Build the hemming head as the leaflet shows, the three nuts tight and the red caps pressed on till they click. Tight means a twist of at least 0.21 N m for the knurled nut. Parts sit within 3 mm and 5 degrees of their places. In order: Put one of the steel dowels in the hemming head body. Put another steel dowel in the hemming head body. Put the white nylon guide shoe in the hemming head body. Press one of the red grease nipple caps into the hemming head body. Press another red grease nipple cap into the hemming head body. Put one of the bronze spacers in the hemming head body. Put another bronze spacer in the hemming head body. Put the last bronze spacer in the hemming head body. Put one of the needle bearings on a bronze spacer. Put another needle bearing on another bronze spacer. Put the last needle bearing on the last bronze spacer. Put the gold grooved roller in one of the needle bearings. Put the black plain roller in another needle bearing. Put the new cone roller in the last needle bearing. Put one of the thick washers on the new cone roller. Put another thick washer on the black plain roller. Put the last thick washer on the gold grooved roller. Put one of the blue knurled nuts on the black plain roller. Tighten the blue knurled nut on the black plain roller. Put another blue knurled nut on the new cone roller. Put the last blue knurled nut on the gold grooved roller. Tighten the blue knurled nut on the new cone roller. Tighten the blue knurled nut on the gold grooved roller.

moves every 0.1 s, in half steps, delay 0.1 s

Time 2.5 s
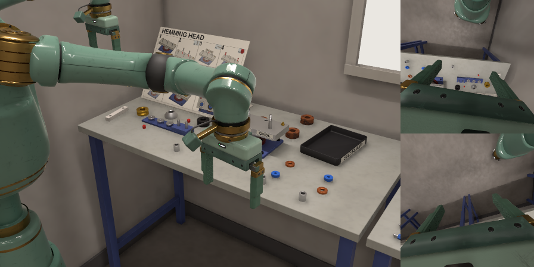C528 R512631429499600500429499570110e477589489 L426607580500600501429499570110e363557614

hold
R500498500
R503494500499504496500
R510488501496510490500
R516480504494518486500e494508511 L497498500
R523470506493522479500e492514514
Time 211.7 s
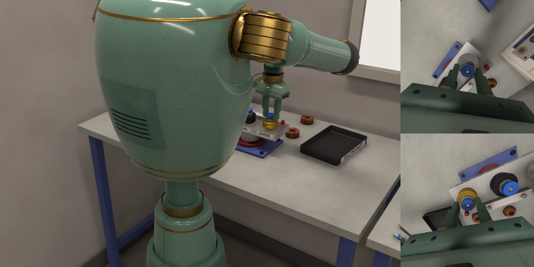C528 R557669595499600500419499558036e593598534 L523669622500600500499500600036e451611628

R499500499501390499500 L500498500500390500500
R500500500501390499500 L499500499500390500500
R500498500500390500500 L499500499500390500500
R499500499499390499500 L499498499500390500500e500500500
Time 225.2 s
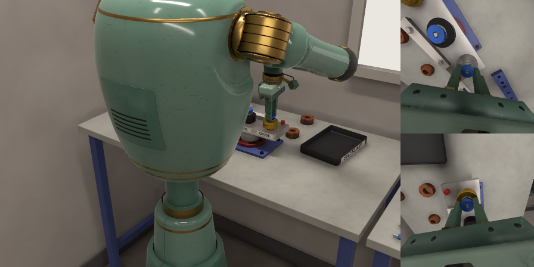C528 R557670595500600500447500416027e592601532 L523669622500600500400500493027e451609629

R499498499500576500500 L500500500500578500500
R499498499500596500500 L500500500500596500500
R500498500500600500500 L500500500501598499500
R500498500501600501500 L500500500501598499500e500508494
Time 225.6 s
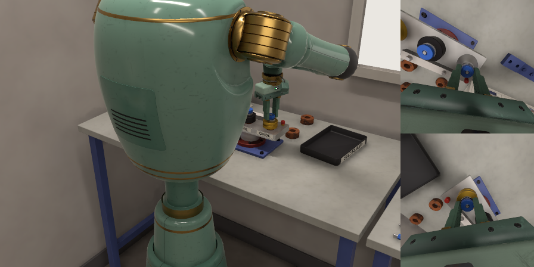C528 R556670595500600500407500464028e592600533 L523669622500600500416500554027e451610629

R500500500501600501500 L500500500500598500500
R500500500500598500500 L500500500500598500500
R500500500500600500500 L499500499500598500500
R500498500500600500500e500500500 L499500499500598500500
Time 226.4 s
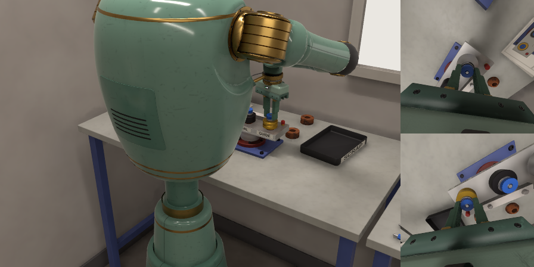C528 R556670595500600500450500587027e593598534 L523669623500600500540500592028e450611628

R499500499500518500500
L499500499500504500500
hold
hold
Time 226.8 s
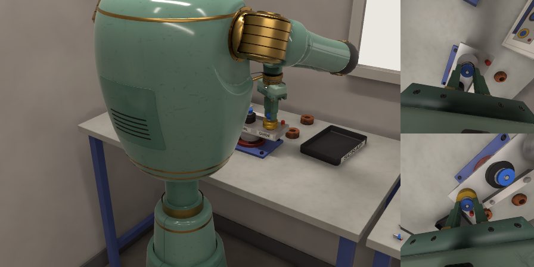C528 R556670595500600500457500590027e593598534 L523669623500600500547500588027e451611628

R501500499500502500514 L499500499500500500514
R501500499500502500511 L499500499500500500511
hold
L501498499
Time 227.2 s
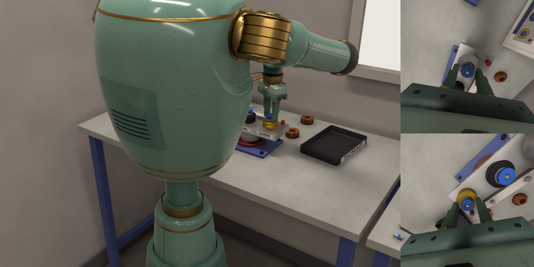C528 R557670595500600500457500590038e593598534 L522670622500600500547500588038e451611628

R499494499500500500540 L500494500500500500540
R499474496500500500540 L497474500500500500540e496494504
R497454489500500500540 L490454496500500500540
R494448463500500500512 L466448486500500500512
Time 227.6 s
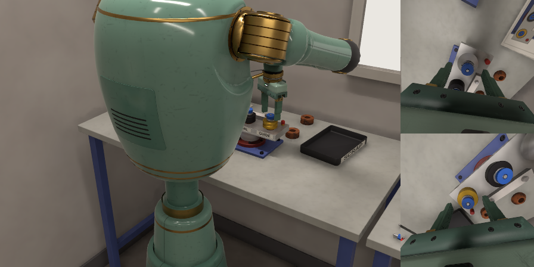C528 R556665594500600500457500590078e595595533 L522664622500600500547500588078e450609629

R491450438 L438452478
R490456419 L424456472
R490462417 L421462472
R491472429 L433472476
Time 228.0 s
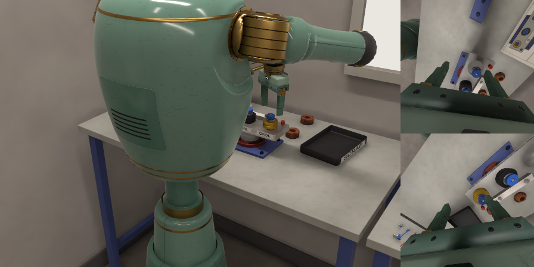C528 R555655579500600501457499590079e603588524 L507655616501600501547499588080e437603633

R493478448 L450478482
R496488470 L472488492
hold
hold
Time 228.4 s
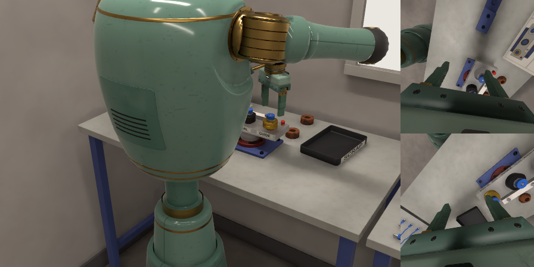C528 R554652572500600501457499590079e605586520 L500652614500600501547499588080e431601634

hold
hold
hold
hold
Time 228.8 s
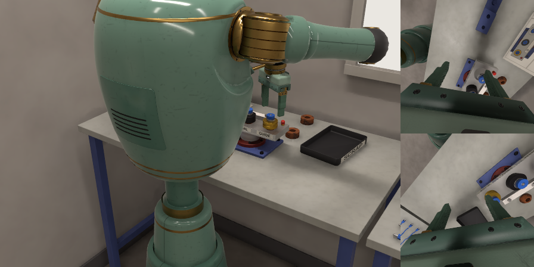C528 R554652572500600500457500590079e605586520 L500652614500600500547500588080e431600634

hold
hold
hold
hold
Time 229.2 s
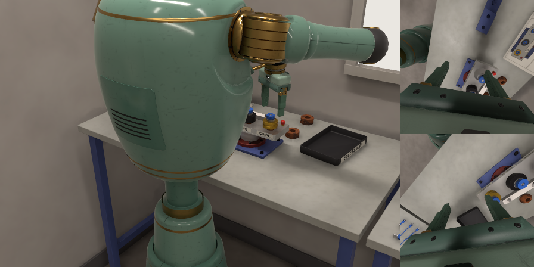C528 R554652572500600500457500590079e605586520 L500652614500600500547500588080e431600634

hold
hold
hold
hold
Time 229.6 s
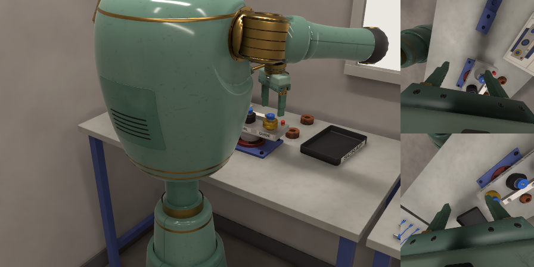C528 R554652572500600500457500590079e605586520 L500652614500600500547500588080e431600634

done
